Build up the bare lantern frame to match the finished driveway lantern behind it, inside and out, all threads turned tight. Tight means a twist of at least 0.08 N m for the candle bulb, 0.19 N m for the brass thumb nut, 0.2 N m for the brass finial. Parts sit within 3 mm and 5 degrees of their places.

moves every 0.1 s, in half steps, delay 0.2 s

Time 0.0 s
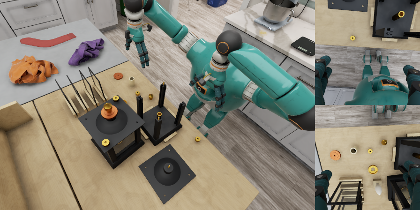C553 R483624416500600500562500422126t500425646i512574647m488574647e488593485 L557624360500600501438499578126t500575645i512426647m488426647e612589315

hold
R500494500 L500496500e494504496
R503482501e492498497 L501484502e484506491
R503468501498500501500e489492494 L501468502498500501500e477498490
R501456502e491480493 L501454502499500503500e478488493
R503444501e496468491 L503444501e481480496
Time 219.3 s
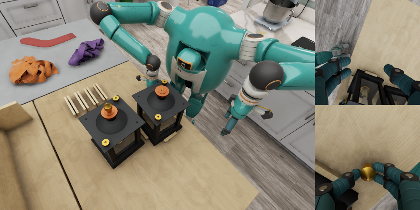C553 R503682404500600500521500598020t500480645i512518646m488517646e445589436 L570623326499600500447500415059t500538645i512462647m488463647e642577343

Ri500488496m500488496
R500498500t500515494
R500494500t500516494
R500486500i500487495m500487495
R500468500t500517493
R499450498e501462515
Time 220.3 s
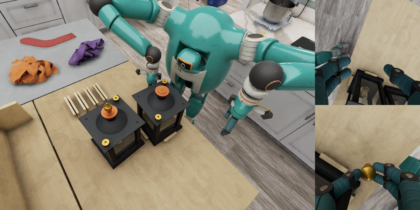C553 R503668404500600500520500598018t500481645i512517646m488517646e446581439 L570623326499600500447500415059t500538645i512462647m488463647e642577343

R501378491500480500500
R503386486500464500500
R506408476502442499500
R508432469502422499500
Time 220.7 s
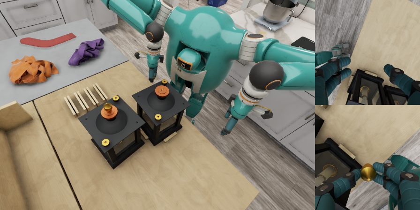C553 R503642403500600500507500600018t500482645i512517646m488517646e447567449 L570623326499600500447500415059t500538645i512462647m488463647e642577343

R510448464500408500500e514496475
R509454462498400501500e515500471
R510458460498396501500e513506467
R510464460500394500500e514512463
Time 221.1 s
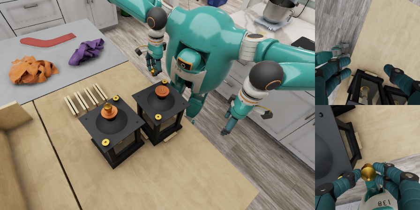C553 R505627396500600500450500587018t500482645i512517646m488517646e449564447 L570623326499600500447500415059t500538645i512462647m488463647e642577343

R510464460500394500500e515512462
R508466460500394500500e517512461
R508468460500394500500e515514462
R510468460498394501500e518514463
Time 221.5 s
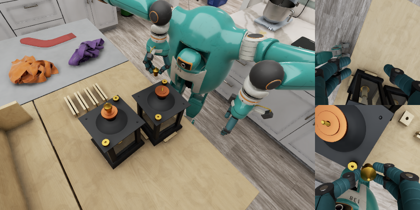C553 R507619387500600500403500526018t500482645i512517646m488517646e453566439 L570623326499600500447500415059t500538645i512462647m488463647e642576343

R511470462498394501500e520514462
R511472462500394500500e522512464
R510478460500394500500e525510465
R510476460497394499500e529494474
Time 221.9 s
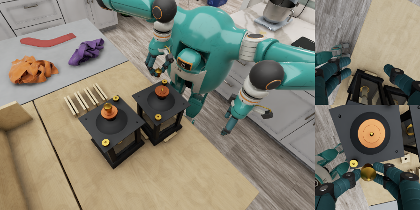C553 R509612379500600500414500450018t500482645i512517646m488517646e457569431 L570623326499600500447500415059t500538645i512462647m488463647e642577343

R509480462500394500500e530482482
R509486462500394500500e530486478
R509486462498400501500e527500475
R509488467498412501500e524508474
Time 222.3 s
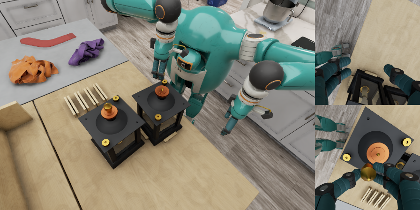C553 R511607370500600501475501403018t500482645i512517646m488517646e462569425 L570623326499600500447500415059t500538645i512462647m488463647e642577343

R506494476500436500500e517508483
R503504486500460500500
R502506493498480501500
R501508497
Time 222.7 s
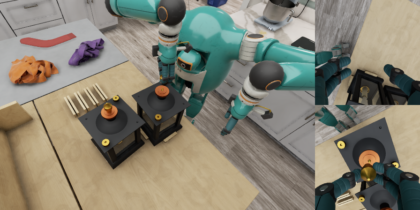C553 R512606364500600501531501405018t500482645i512517646m488517646e468569419 L570623326499600500447500415059t500538645i512462647m488463647e642577343

hold
hold
hold
R499514503499490496500
R499530503498480494500
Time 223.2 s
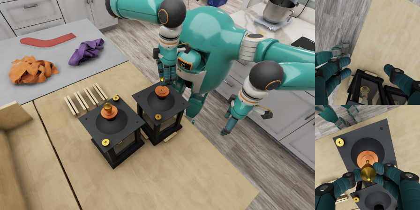C553 R512607363500600500536500407018t500482645i512517646m488517646e468570419 L570623326499600500447500415059t500538645i512462647m488463647e642577343

R499530503499484496500
R502522499499492498500
R502516499
R500514500500504500500
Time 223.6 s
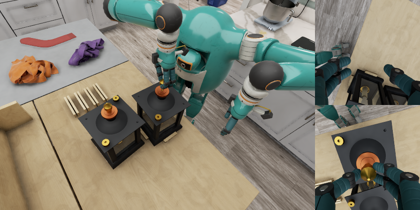C553 R512612364502600499545498410018t500482645i512517646m488517646e465574419 L570623326499600500447500415059t500538645i512462647m488463647e642577343

R500508500500526500500
R501502502500554500500t500519492i500483493
R501502502502584499500
R501502502502606499500e504476509
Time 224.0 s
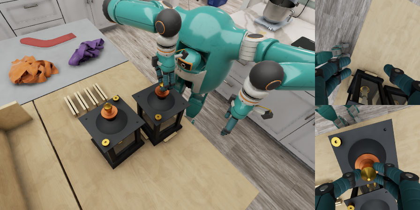C553 R513614363503600499538498408018t500482645i512517646m488517646e464575419 L570623326499600500447500415059t500538645i512462647m488463647e642577343

R501502502500616500500
R501502502500618500500
R503502501502618499500
R503502501502618499500e513472506
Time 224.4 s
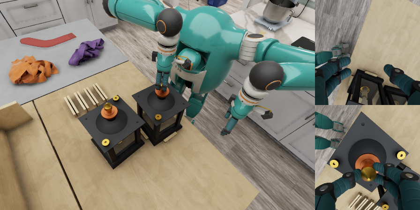C553 R513615364501600497467498406018t500482645i512517646m488517646e465571421 L570623326499600500447500415059t500538645i512462647m488463647e642577343

R502502499500618500500
R500502500500618500500
R500502500500618500500
R500502500502618499500e519472506
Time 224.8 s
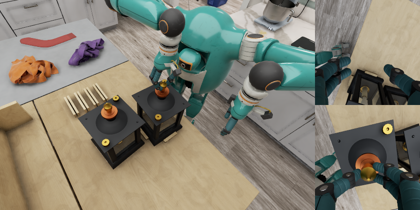C553 R513615363499600498406498465018t500482645i512517646m488516646e467565422 L570623326499600500447500415059t500538645i512462647m488463647e642577343

R500502500502620499500
R499502498500618500500
R499502498500616500500
R497500499500618500500e517474506
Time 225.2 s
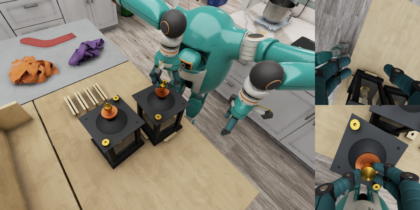C553 R513615363498600500414498551018t500481645i512517646m488516646e471560423 L570623326499600500447500415059t500538645i512462647m488463647e642576343

R497502499500618500500
R497500499500618500500
R497500499500618500500
R496502500500618500500e520472514
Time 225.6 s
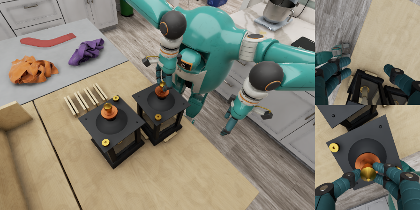C553 R513615363499600502484498599018t500481645i512517646m488516646e474555425 L570623326499600500447500415059t500538645i512462647m488463647e642577343

R496500500500618500500
R496500501500618500500
R496500501500618500500
R496500501500618500500e528472511
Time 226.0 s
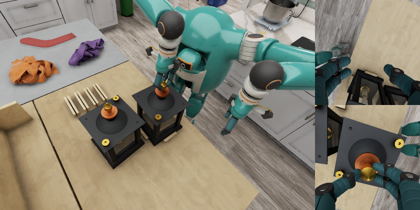C553 R513615363500600502565498576018t500481645i512517646m488516646e479549427 L570623326499600500447500415059t500538645i512462647m488463647e642577343

R496500501500618500500
R496500501500614500500
R496500501500596500500
R496500501500572500500
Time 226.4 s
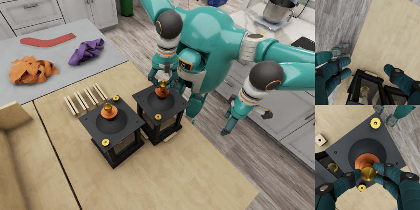C553 R513615363502600502600498498018t500481645i512517646m488516646e484544430 L570623326499600500447500415059t500538645i512462647m488463647e642577343

R496500501500540500500
R496500501500514500500
hold
hold
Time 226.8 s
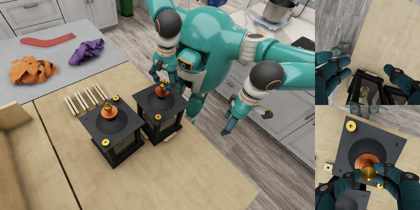C553 R513615363503600500584498446018t500482645i512517646m488516646e488540432 L570623326499600500447500415059t500538645i512462647m488463647e642577343

R498498501500496504500t500510497i500491497m500492497
R499496503500494506500t500499500i500499500m500499500
R499498503500494504500t500498500i500501500m500501500
R498498501501490502500t500497500i500502500m500502500
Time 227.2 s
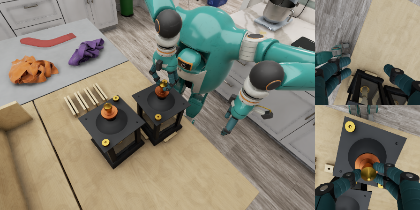C553 R513615363502600500584498446018t500482645i512518646m488517646e488540432 L570623326499600500447500415059t500538645i512462647m488463647e642577343

R498498501500468500500t500497500i500503500m500503500
R500500500500442500500t500496500i500504500m500505500
R500500500500416500500i500504499m500506499
R502500499500394500500t500497500i500503500e473518491
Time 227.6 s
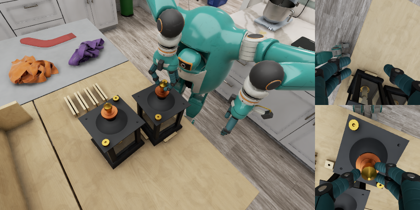C553 R513614363500600500590500456025t500478645i512521647m488520647e488540432 L570623326499600500447500415059t500538645i512462647m488463647e642577343

R501500497500384500500i500501500m500502500
R502502499501382502500
R500500500500384500500
R500500500500384500500m500499500
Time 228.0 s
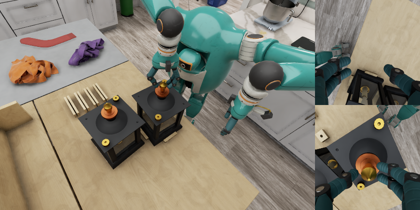C553 R513614363500600500596500527033t500475645i512525647m488525646e482545430 L570623326499600500447500415059t500538645i512462647m488463647e642577343

R502500499500384500500
R502502499500384500500e483524489
R502502499500382500500
R502500499500384500500
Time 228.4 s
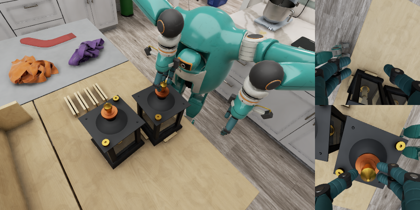C553 R513614363500600500542500591033t500474645i512524647m488525647e476551427 L570623326499600500447500415059t500538645i512462647m488463647e642577343

R502504499500382500500
R502500499500382500500
R501498502500384500500e488520492
R501500502500384500500
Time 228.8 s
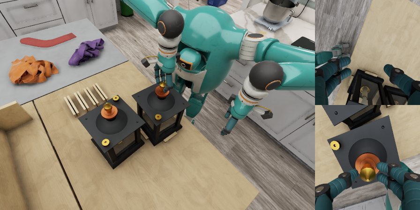C553 R513615363501600500457500590033t500474645i512524647m488525647e472557425 L570623326499600500447500415059t500538645i512462647m488463647e642577343

R501500502500382500500
R501500502498382501500
R501502502500384500500
R501500502500384500500e495520491
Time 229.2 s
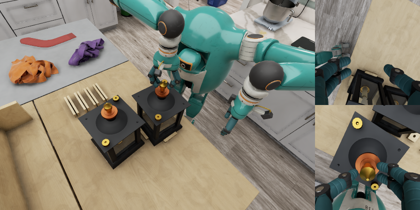C553 R513614363500600500403500524033t500474645i512524647m488525647e469563423 L570623326499600500447500415059t500538645i512462647m488463647e642577343

R500500500500382500500
R501500502500382500500
R498502501500382500500
R498500501500382500500e495518493
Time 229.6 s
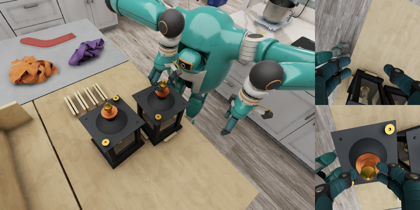C553 R513614363500600500419500442033t500474645i512524647m488525647e467567421 L570623326499600500447500415059t500538645i512462647m488463647e642577343

R498500501500384500500
R500500500500386500500
R500502500500404500500
R499500498500428500500
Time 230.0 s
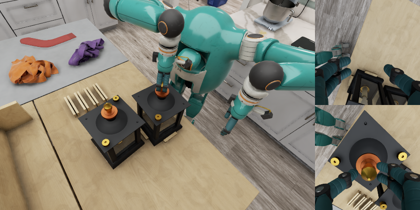C553 R513614364500600500493500400033t500474645i512524647m488525647e466572419 L570623326499600500447500415059t500538645i512462647m488463647e642577343

R500500500500462500500
R500500500500486500500
hold
hold
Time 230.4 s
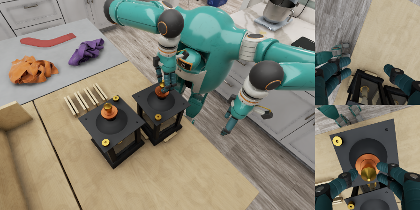C553 R513614364500600500545500411033t500474645i512524647m488525647e466576418 L570623326499600500447500415059t500538645i512462647m488463647e642577343

R500500500500504500500t500504500i500496500m500496500
R499500498500506500500t500512500i500488500m500488500
Ri500488500m500488500
R500500500500504500500t500506500i500495500m500495500
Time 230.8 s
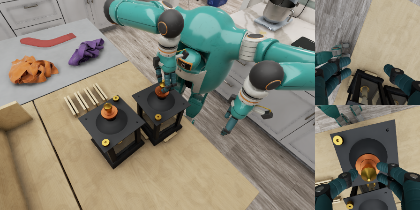C553 R513615364500600500545500411032t500475645i512524647m488524647e466576418 L570623326499600500447500415059t500538645i512462647m488463647e642577343

R500502500500506500500t500507496i500495497m500496497
R500502500500510500500t500516492i500488494m500489494
R500502500500530500500t500524487i500481491m500482491
R502500499500554500500t500524488m500482493e502484506
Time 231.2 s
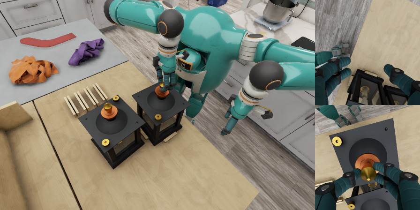C553 R513614363500600500542500409020t500481646i512518647m488518647e466576418 L570623326499600500447500415059t500538645i512462647m488463647e642577343

R502498499500582500500t500525488i500480492m500481493
R502498499500604500500
R502498499500616500500t500525487i500480492
R501498497500618500500m500481492
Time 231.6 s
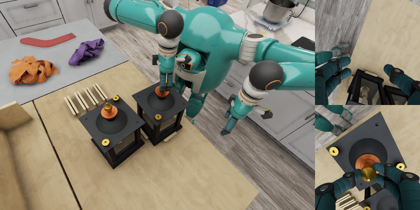C553 R513615363500600500505500400018t500482645i512517646m488517646e466573419 L570623326499600500447500415059t500538645i512462647m488463647e642577343

R501498497500618500500e508472510
R501498497500618500500
R499498498500616500500
R499498498500616500500
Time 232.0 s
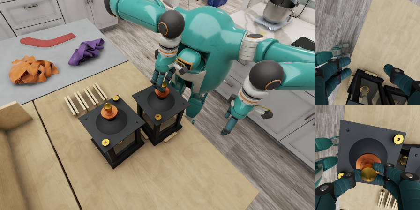C553 R513615363500600500427500432018t500482645i512517646m488517646e467569420 L570623326499600500447500415059t500538645i512462647m488463647e642577343

R499498498500618500500e511472511
R499498496500618500500
R497498497500618500500
R497498499500618500500
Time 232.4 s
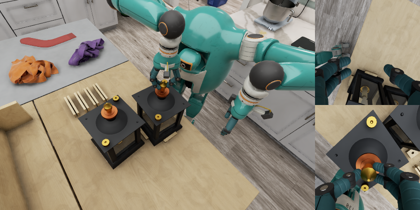C553 R513615363500600500401500512017t500482645i512517646m488517646e469564422 L570623326499600500447500415059t500538645i512462647m488463647e642577343

R497498499500616500500e514470514
R497498499500616500500
R496498500500618500500
R496498500500618500500
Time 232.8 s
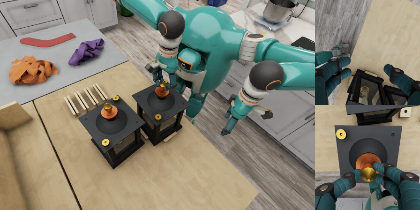C553 R513615363500600500445500583017t500482645i512517646m488517646e472558424 L570623326499600500447500415059t500538645i512462647m488463647e642577343

R496498500500616500500e522468513
R496498501500616500500
R496498501500616500500
R496498501500618500500
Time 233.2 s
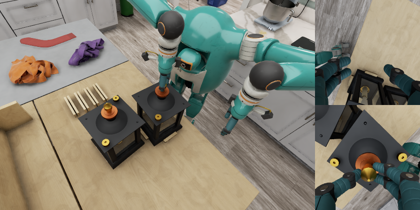C553 R513615363500600501529499596017t500482645i512517646m488517646e475552426 L570623326499600500447500415059t500538645i512462647m488463647e642577343

R496498501500618500500
R498496501500616500500
R498496501501616502500e537468512
R498496501501612502500
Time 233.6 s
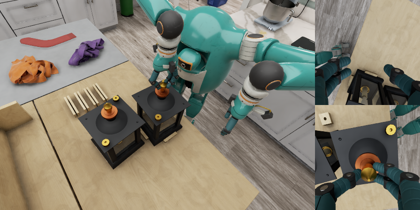C553 R513615363501600500592499539017t500483644i512517646m488517646e480547429 L570623326499600500447500415059t500538645i512462647m488463647e642577343

R498496501498594501500
R498496501498570501500
R498496501500540500500
R497496499500514500500
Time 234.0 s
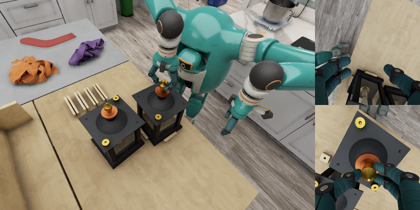C553 R513615363500600500592500462017t500482644i512518646m488517646e487541431 L570623326499600500447500415059t500538645i512462647m488463647e642577343

hold
hold
Rt500513495i500489497m500490497
R499496498501496502500t500499500i500499500m500499500
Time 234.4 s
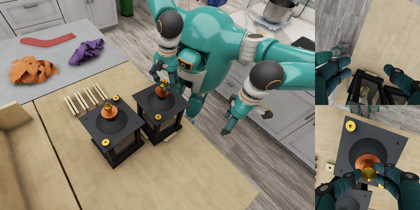C553 R513615363501600500584499446017t500483644i512518646m488517646e488540432 L570623326499600500447500415059t500538645i512462647m488463647e642577343

R499496498501494502500t500498500i500501500m500501500
R497498499500488500500t500498500i500502500m500503500
R498498501500468500500t500497499i500503499m500504499
R500500500500444500500i500503499
R500502500500416500500i500503499m500503500
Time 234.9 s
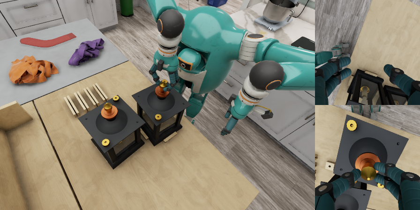C553 R513615363500600500586500449023t500480645i512520647m488519646e488540431 L570623326499600500447500415059t500538645i512462647m488463647e642577343

R500502500500394500500t500499500
R499500498501386502500t500498501m500502501
R502500499501384502500t500498501e474526488
R502500499500384500500t500498501i500501501
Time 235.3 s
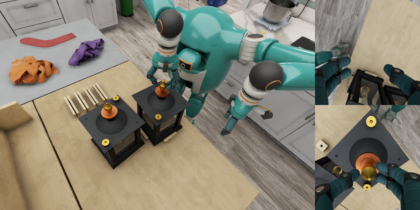C553 R512615363501600500600499506028t500477644i512523646m488522646e482544430 L570623326499600500447500415059t500538645i512462647m488463647e642577343

R502500499500384500500m500501500
R502502499500384500500e482524487
R502500499500382500500t500499500m500501500
R502500499500382500500
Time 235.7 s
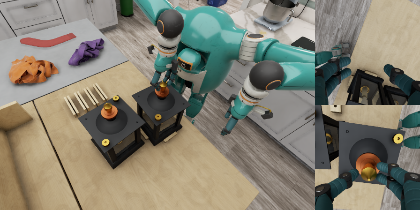C553 R513615363500600500560500580031t500475645i512525647m488523647e476550428 L570623326499600500447500415059t500538645i512462647m488463647e642577343

R500500500500384500500
R501500502500382500500
R503500501500384500500e488522492
R503500501500384500500
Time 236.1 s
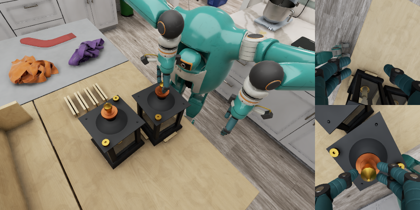C553 R513615363501600500477500597033t500475645i512525647m488524647e472556425 L570623326499600500447500415059t500538645i512462647m488463647e642577343

R503500501498384501500
R501502502500384500500
R501500502500384500500
R500500500500382500500e493520492
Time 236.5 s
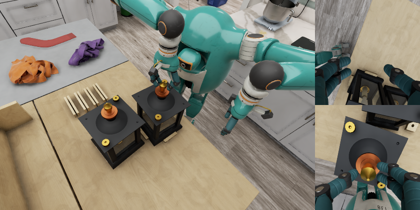C553 R513615363500600500411500545033t500474645i512525647m488524647e469562423 L570623326499600500447500415059t500538645i512462647m488463647e642577343

R501500502500382500500
R501500502500384500500
R499500503498382501500
R498500501500382500500
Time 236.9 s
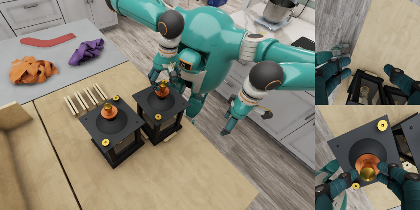C553 R513615363501600500408501461033t500474645i512525647m488524647e468567421 L570623326499600500447500415059t500538645i512462647m488463647e642577343

R498500501500382500500e497518493
R500500500500384500500
R500500500500388500500
R500502500500404500500
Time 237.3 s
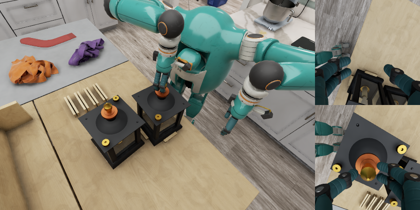C553 R513615363500600500472500404033t500474645i512525647m488524647e466572419 L570623326499600500447500415059t500538645i512462647m488463647e642577343

R499500498500428500500
R498500501500460500500
hold
R500500500500498500500
